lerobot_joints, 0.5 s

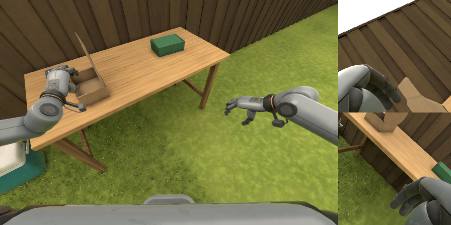R joints -15 83 1 129 87 -45 -16, 456 -301 154, 3 4 -100, 70 71 5, 63, tips 17 7 124, 27 86 125, 6 86 125, -16 86 121. L joints 15 106 -53 121 -41 -50 141, 569 385 272, 75 14 -65, -64 -11 -76, 36, tips 16 -21 124, 26 -73 125, 6 -73 125, -15 -74 121. Torso joints 674. Base. Head -1 53. Camera 121 -2 641, 60 -1 -80, -1 -100 0
{"right_j1.pos": -15.0, "right_j2.pos": 82.8, "right_j3.pos": 0.5, "right_j4.pos": 129.0, "right_j5.pos": 86.6, "right_j6.pos": -44.5, "right_j7.pos": -15.8, "right_grip.pos": 65, "right_thumb_x.pos": 16.8, "right_thumb_y.pos": 7.3, "right_thumb_z.pos": 123.7, "right_index_x.pos": 27.1, "right_index_y.pos": 86.2, "right_index_z.pos": 124.7, "right_middle_x.pos": 5.6, "right_middle_y.pos": 86.4, "right_middle_z.pos": 124.5, "right_ring_x.pos": -16.1, "right_ring_y.pos": 86.3, "right_ring_z.pos": 120.7, "left_j1.pos": 15.5, "left_j2.pos": 105.6, "left_j3.pos": -52.6, "left_j4.pos": 120.8, "left_j5.pos": -41.3, "left_j6.pos": -49.9, "left_j7.pos": 141.3, "left_grip.pos": 37, "left_thumb_x.pos": 16.3, "left_thumb_y.pos": -20.8, "left_thumb_z.pos": 123.8, "left_index_x.pos": 25.9, "left_index_y.pos": -73.0, "left_index_z.pos": 124.9, "left_middle_x.pos": 5.6, "left_middle_y.pos": -73.2, "left_middle_z.pos": 124.6, "left_ring_x.pos": -15.0, "left_ring_y.pos": -73.5, "left_ring_z.pos": 121.0, "t1.pos": 674.5, "forward.pos": 0.0, "left.pos": 0.0, "turn_left.pos": 0.0, "pan.pos": -0.6, "tilt.pos": 53.4}

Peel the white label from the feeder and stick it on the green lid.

{"right_j1.pos": -14.6, "right_j2.pos": 82.9, "right_j3.pos": 0.1, "right_j4.pos": 129.2, "right_j5.pos": 86.3, "right_j6.pos": -44.6, "right_j7.pos": -15.3, "right_grip.pos": 65, "right_thumb_x.pos": 16.9, "right_thumb_y.pos": 7.0, "right_thumb_z.pos": 123.7, "right_index_x.pos": 27.1, "right_index_y.pos": 85.8, "right_index_z.pos": 125.0, "right_middle_x.pos": 5.6, "right_middle_y.pos": 86.3, "right_middle_z.pos": 124.5, "right_ring_x.pos": -16.3, "right_ring_y.pos": 86.1, "right_ring_z.pos": 120.7, "left_j1.pos": 15.3, "left_j2.pos": 105.8, "left_j3.pos": -52.6, "left_j4.pos": 120.6, "left_j5.pos": -41.6, "left_j6.pos": -49.7, "left_j7.pos": 141.9, "left_grip.pos": 38, "left_thumb_x.pos": 16.3, "left_thumb_y.pos": -20.5, "left_thumb_z.pos": 123.9, "left_index_x.pos": 25.8, "left_index_y.pos": -72.9, "left_index_z.pos": 124.9, "left_middle_x.pos": 5.6, "left_middle_y.pos": -72.7, "left_middle_z.pos": 124.2, "left_ring_x.pos": -15.1, "left_ring_y.pos": -73.4, "left_ring_z.pos": 121.0, "t1.pos": 674.5, "forward.pos": 130.8, "left.pos": 10.4, "turn_left.pos": 9.5, "pan.pos": -0.6, "tilt.pos": 53.3}
